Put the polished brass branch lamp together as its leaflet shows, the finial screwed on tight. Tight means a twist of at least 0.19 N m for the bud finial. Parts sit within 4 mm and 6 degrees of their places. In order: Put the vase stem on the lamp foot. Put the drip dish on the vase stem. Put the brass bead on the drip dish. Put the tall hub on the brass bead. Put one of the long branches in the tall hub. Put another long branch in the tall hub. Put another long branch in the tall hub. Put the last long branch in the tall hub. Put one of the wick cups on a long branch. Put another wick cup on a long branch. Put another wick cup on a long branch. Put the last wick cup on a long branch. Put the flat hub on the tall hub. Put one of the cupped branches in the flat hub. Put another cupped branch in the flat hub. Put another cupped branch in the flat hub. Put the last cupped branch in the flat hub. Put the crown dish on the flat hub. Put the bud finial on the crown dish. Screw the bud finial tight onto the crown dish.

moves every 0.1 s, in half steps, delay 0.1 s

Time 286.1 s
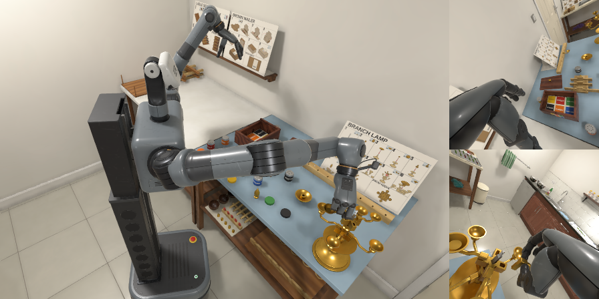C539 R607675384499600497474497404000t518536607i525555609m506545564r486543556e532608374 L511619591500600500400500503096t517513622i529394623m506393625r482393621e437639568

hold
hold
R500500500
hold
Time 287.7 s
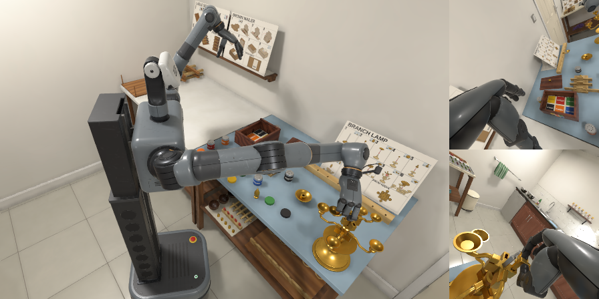C539 R612679383491598481472480406000t518535607i525555609m506545564r486543556e538620388 L511619591500600500400500503096t517513622i529394623m506393625r482393621e437639568

hold
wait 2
R497500500
hold
hold
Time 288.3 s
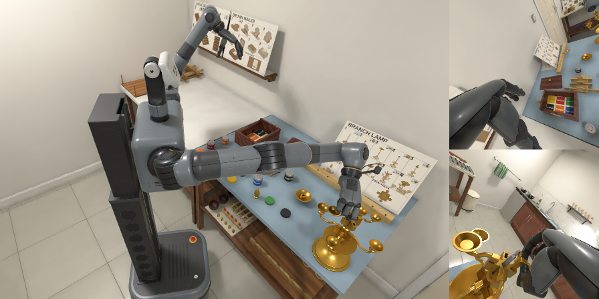C539 R611679383491598481472480406000t518535607i525555609m506545564r486543556e537620388 L511619591500600500400500503096t517513622i529394623m506393625r482393621e437639568

Rt506518490i499482487
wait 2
R500502500
R500508500
R500512500
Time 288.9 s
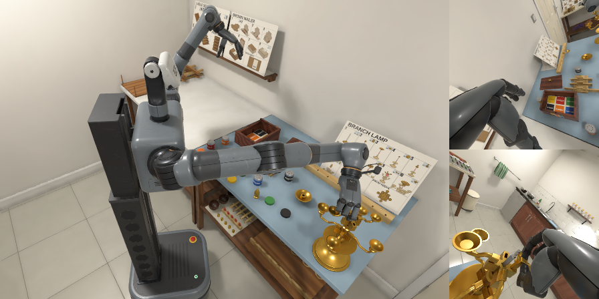C539 R611679383491598481472480406000t518535607i525554609m506545564r486543556e538620388 L511619591500600500400500503096t517513622i529394623m506393625r482393621e437639568

R500512500
R500510500
R500510500
R500510500
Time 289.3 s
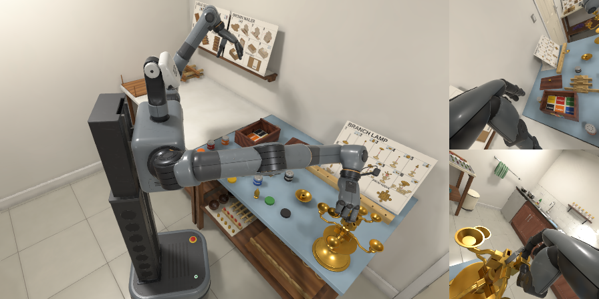C539 R611682383491598481472480406000t518535607i525554609m506545564r486543556e538621388 L511619591500600500400500503096t517513622i529394623m506393625r482393621e437639568

R500512500
R500512500
R500510500
R500500500
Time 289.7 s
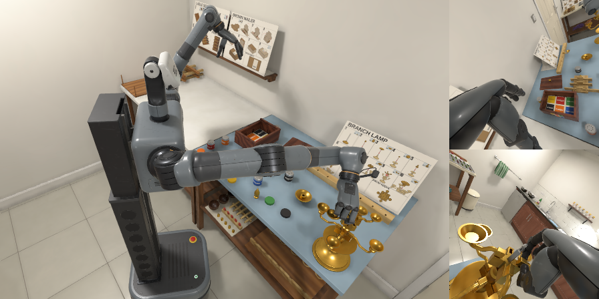C539 R611684383492598481472480406000t518535607i525555609m506545564r486543556e538622388 L510619591500600500400500503096t517513622i529394623m506393625r482393621e437639568

hold
R501500498
hold
hold
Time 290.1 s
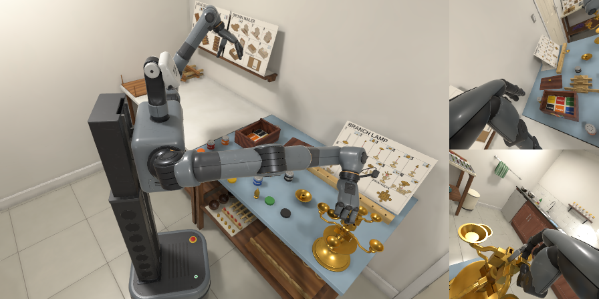C539 R611684383491598482472480406000t518535607i525555609m506545564r486543556e538622388 L511619591500600500400500503096t517513622i529394623m506393625r482393621e437639568

hold
hold
Rt503511495i499489493
Rt501502499i500498499
Rt500499500i500501500
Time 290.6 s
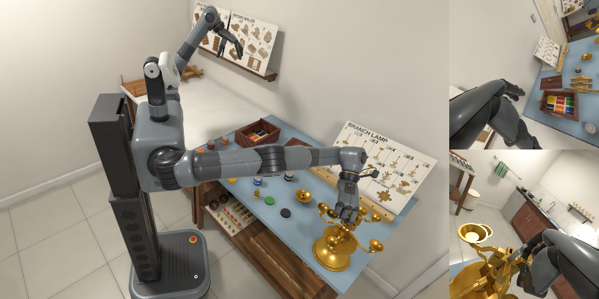C539 R611684383491598482472480406000t518535607i525555609m506545564r486543556e538622388 L511619591500600500400500503096t517513622i529394623m506393625r482393621e437639568

Rt500498500i500501500
Rt500498500i500501500
Rt500498500i500502500
Rt501495500i501507499m500499503r500499503
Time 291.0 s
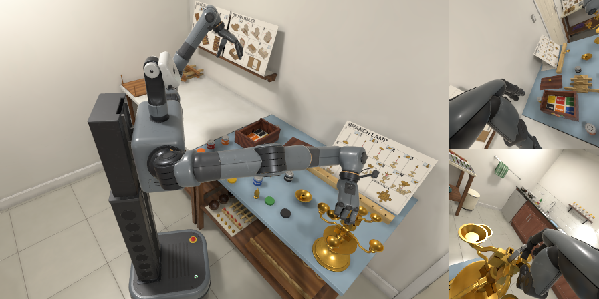C539 R611684383491598482472480406001t517533607i525557610m506545564r486543556e538622388 L511619591500600500400500503096t517513622i529394623m506393625r482393621e437639568

Rt500494500m500499507r500498506
Rt500494501i500504500m500499507r500497507
Rt499499500m500500506r500499506
Rt500502500m500500505r500500504
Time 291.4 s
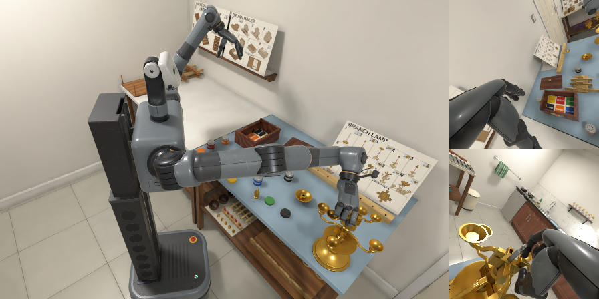C539 R611684383491598482472480406010t518527608i525563609m506543571r487540563e538622388 L511619591500600500400500503096t517513622i529394623m506393625r482393621e437639568

Rt500503500i500499500
Rr500500502
hold
hold
R494478501
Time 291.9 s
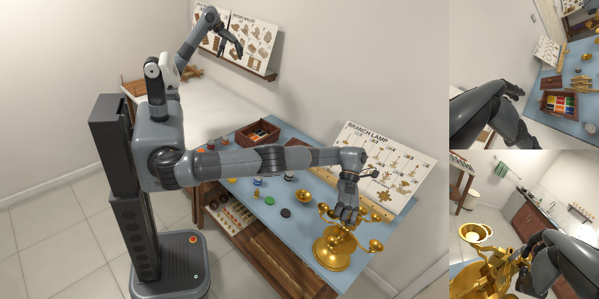C539 R611684383491598481472480406007t518529608i525562609m506543575r487541567e538622388 L511619591500600500400500503096t517513622i529394623m506393625r482393621e437639568

R488454503i500501500
R485440503501498498500
R483440502
R487438497504492498500
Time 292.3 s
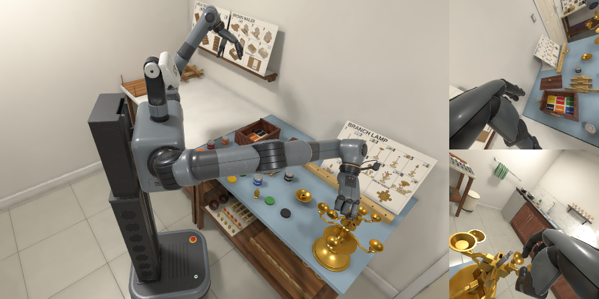C539 R609674384492598482473480406007t518530608i525563609m506543575r487541567e536616385 L511619591500600500400500503096t517513622i529394623m506393625r482393621e437639568

R492444494504488498500
R495464493504490498500e488468483
hold
R500498500500500500500
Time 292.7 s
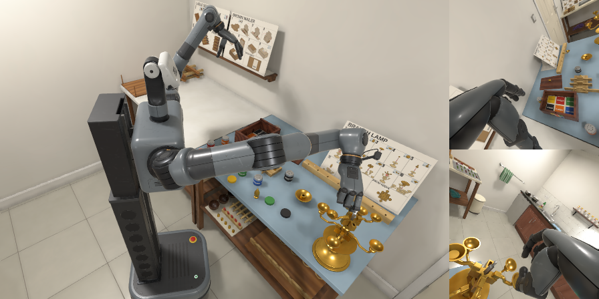C539 R607665383495599484479483404007t518530608i525563609m506543575r487541567e533608379 L510619591500600500400500503096t517513622i529394623m506393625r482393621e437639568

hold
B501500501
B508500510
B521500526
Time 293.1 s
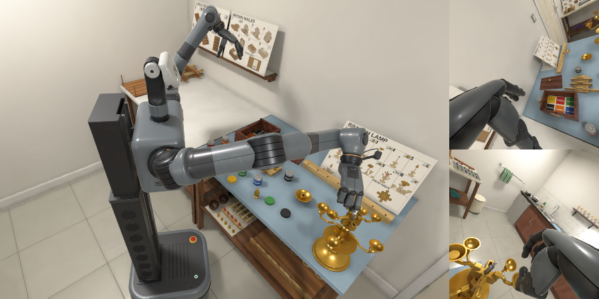C539 R608665383495599484479483404007t518530608i525563609m506543575r487541567e533607380 L511619591500600500400500503096t517513622i529394623m506393625r482393621e437639568

R506504505 L503502502 B535502546
B546503562
R510506513 L509508512 B552504569
B553504568
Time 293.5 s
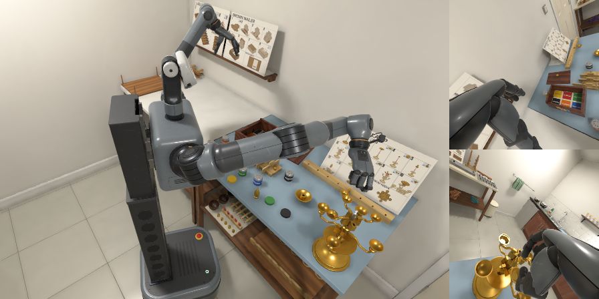C539 R630665410497599484492483402007t518530608i525563609m506543575r487541567e552608394 L506619603500600500401500490096t517513622i529394623m506393625r482393621e436639571

B550504564
B542503552
B530502536
R495498493 B515501517
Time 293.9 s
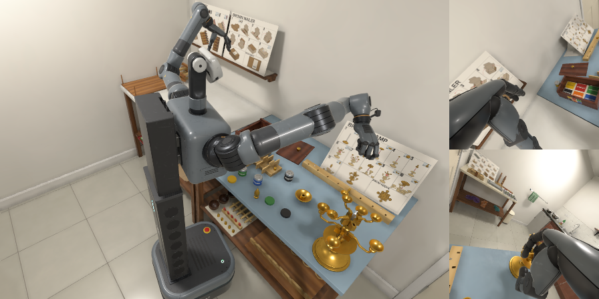C539 R650665447500598483508483402007t518530608i525563609m506543575r487541567e578608422 L496619617500600500404500474096t517513622i529394623m506393625r482393621e432639574

R495496491 L496496492
R494494488 L496494489
hold
hold
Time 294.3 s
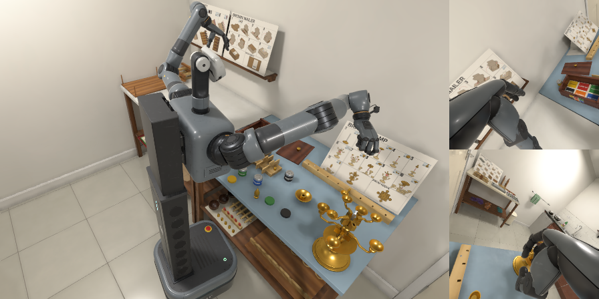C539 R652664453500599483511483402007t518530608i525563609m506543575r487541567e583608426 L494619618500600500404500471096t517513622i529394623m506393625r482393621e431639574

hold
hold
hold
hold
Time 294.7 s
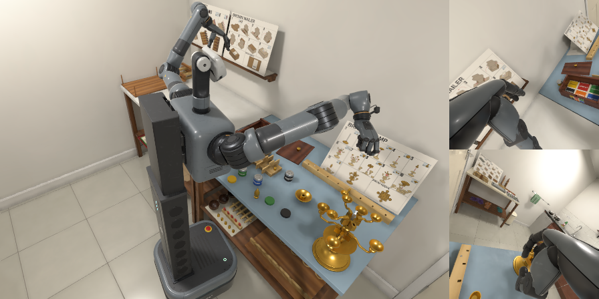C539 R653665453500599483511483402007t518530608i525563609m506543575r487541567e583608426 L495619619500600500404500471096t517513622i529394623m506393625r482393621e431639574

hold
R519522492503494500500 B500500500
R536546487506486499500
R537572488508480499500
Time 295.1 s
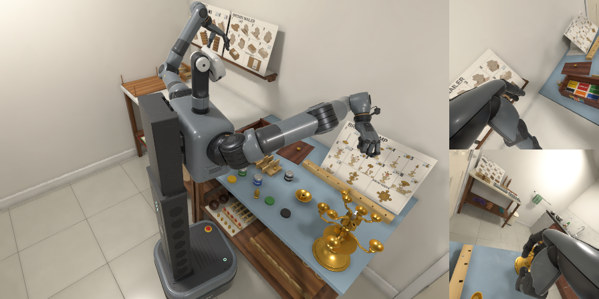C539 R655668452501599484514484402007t518530608i525563609m506543575r487541567e583608425 L494619619500600500404500471096t517513622i529394623m506393625r482393621e431639574

R531592493511476499500
R518608506513474500500e512528481
R506616518513474500500e511532486
R499620524513474500500e511536489
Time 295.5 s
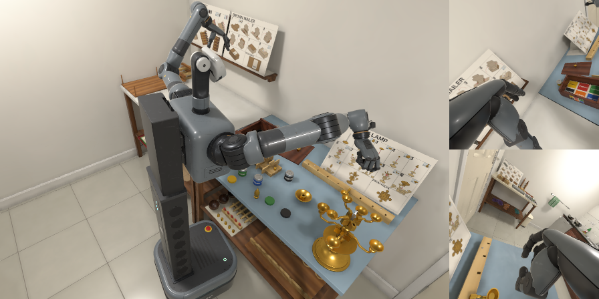C539 R660689452503600493531492405007t518530608i525563609m506543575r487541567e586615421 L495619619500600500404500471096t517513622i529394623m506393625r482393621e431639574

R495620522513476500500e512540494
R497612520508484499500e509548507
R496602518506492499500e508554519
R496584515503496500500e503544522
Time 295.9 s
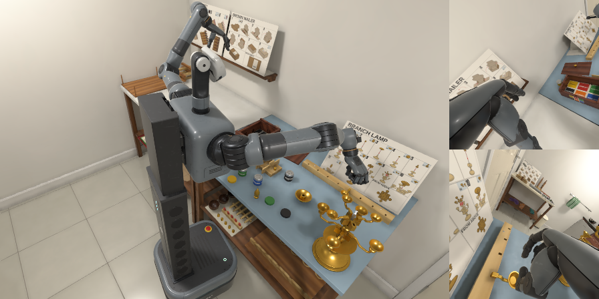C539 R660713457503600500544498410007t518530608i525563609m506543575r487541567e588624421 L494619619500600500404500471096t517513622i529394623m506393625r482393621e431639574

R498564509e500538516
R499536504e501526508
Re500510500
R498498499501500498500
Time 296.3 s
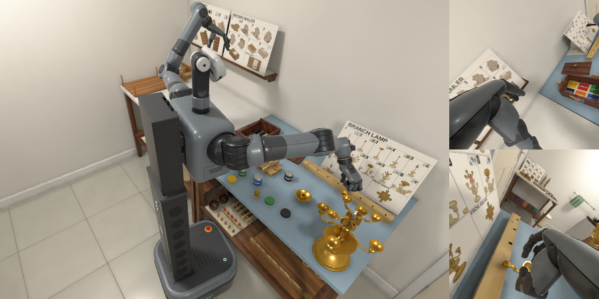C539 R660725459503600500545499411007t518530608i525563609m506543575r487541567e589633425 L495619619500600500404500471096t517513622i529394623m506393625r482393621e431639574

R498498499
hold
R502504501
R511516506
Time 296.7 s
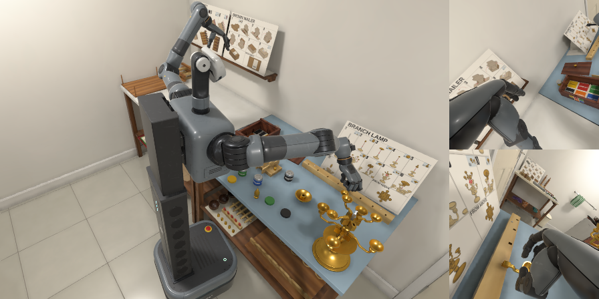C539 R659725459504600501545499411007t518530608i525563609m506543575r487541567e589632425 L494619619500600500404500471096t517513622i529394623m506393625r482393621e431639574

R521528512
R521534512
R515532507
R508528503
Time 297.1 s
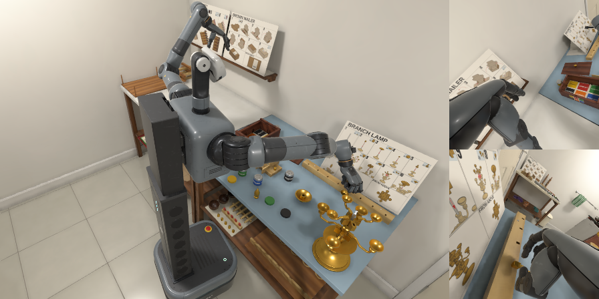C539 R663731461503600501545499411007t518530608i525563609m506543575r487541567e589639429 L495619619500600500404500471096t517513622i529394623m506393625r482393621e431639574

R502524501
R500514500
hold
hold
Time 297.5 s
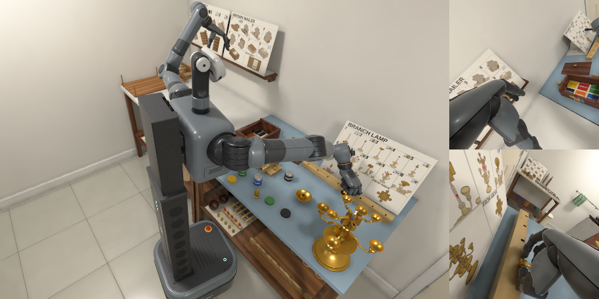C539 R664735461503600501545499411007t518530608i525563609m506543575r487541567e588645432 L494619619500600500404500471096t517513622i529394623m506393625r482393621e431639574

Rt500502500i500497500
Rt500504500i500495500
Ri500495500
Rt500503500i500495500
Rt500498500i500495500
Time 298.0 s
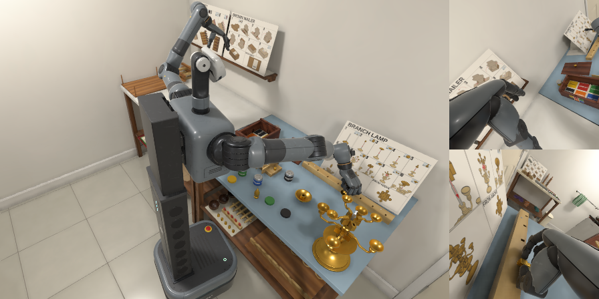C539 R664735461503600501545499411002t518533608i525559609m506543575r487541567e588645432 L494619619500600500404500471096t517513622i529394623m506393625r482393621e431639574

Ri500495500
Rt500502499i500497498r500500499
Rt501511495i499491493m500500498r500500497
Rt502518491i499486489m500500497
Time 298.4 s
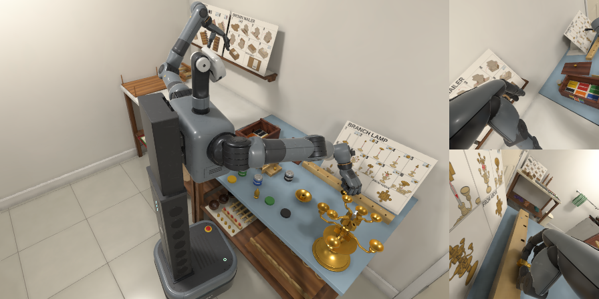C539 R664735461503600501545499411000t517533607i525555609m506543575r487541566e588645432 L494619619500600500404500471096t517513622i529394623m506393625r482393621e431639574

Rt503518490i499484488m500500497r500500497
Rt503519491i499483488m500500497r500500497
Rm500500497r500500497
Rt503519490m500500497r500500497
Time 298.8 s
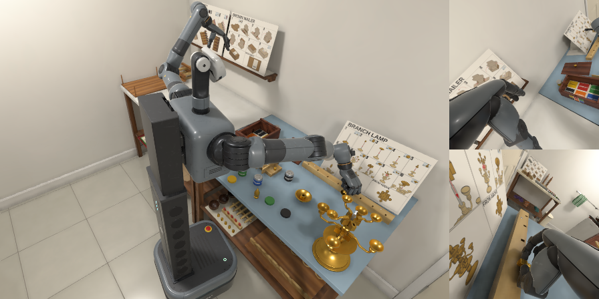C539 R664735461503600500545499411000t517534607i525555609m506543570r487541563e588645432 L494619619500600500404500471096t517513622i529394623m506393625r482393621e431639574

Rm500500497r500500497
hold
R500500500i498482487m500500497r500501497
R498486499
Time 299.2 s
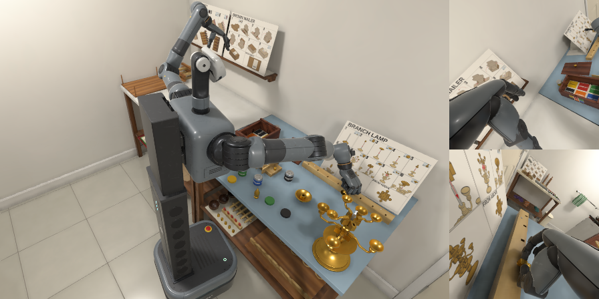C539 R664735461504600501545499411000t517535607i525555609m506543567r487541560e588645432 L494619619500600500404500471096t517513622i529394623m506393625r482393621e431639574

R498470499e504468495
R497458500m500501498r500501498e502460494
R497448500e504464485
R494428501500494500500e504444472
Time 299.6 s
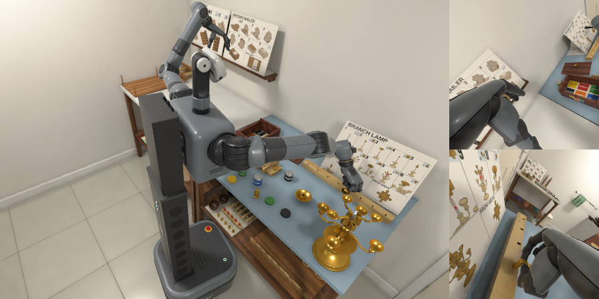C539 R664730461503600501545499411000t517535607i525555609m506544565r487542557e588639431 L495619619500600500404500471096t517513622i529394623m506393625r482393621e431639574

R488404499499486502500e502420461
R482384501499470502500
R476376501499452502500
R472372501499442502500e478406414
